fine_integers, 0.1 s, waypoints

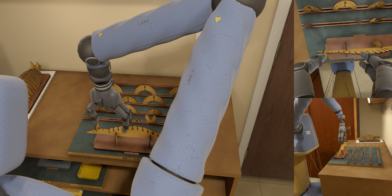R 581 -27 138, 1 -2 -100, -13 -99 2, 103, tips 0 -64 177, 15 61 178, -15 62 178. Base. Camera -147 -307 905, 75 14 -65, 14 -99 -4
58100,-2734,13805,31173,-1991,198,10259,0,-6375,17667,1517,6089,17814,-1517,6179,17797,0,0,0

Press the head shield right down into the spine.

58047,-2663,12895,31383,-2050,146,10482,0,-6403,17663,1517,6573,17972,-1517,6202,17786,6,7,6
